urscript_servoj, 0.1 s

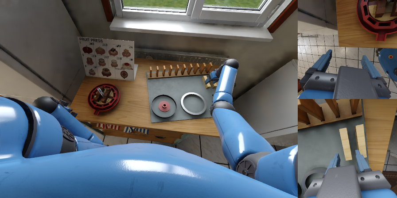R joints 18 41 55 6 -86 -31, 683 -391 72, 20 4 -98, 21 -98 0, 50. L joints 55 -3 137 0 -110 -70, 287 511 168, 23 33 -92, -21 -90 -38, 94. Torso joints 658. Base. Camera 95 8 785, 47 6 -88, 12 -99 0
servoj([0.3215, 0.7222, 0.9522, 0.1070, -1.4935, -0.5332]) # right
rq_move(119) # right
servoj([0.9605, -0.0545, 2.3953, -0.0016, -1.9258, -1.2227]) # left
rq_move(0) # left
set_torso([0.658])
set_base([0.000, 0.000, 0.0000])

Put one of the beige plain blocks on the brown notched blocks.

servoj([0.3215, 0.7238, 0.9351, 0.1072, -1.4781, -0.5348]) # right
set_base([0.000, 0.000, -0.0002])
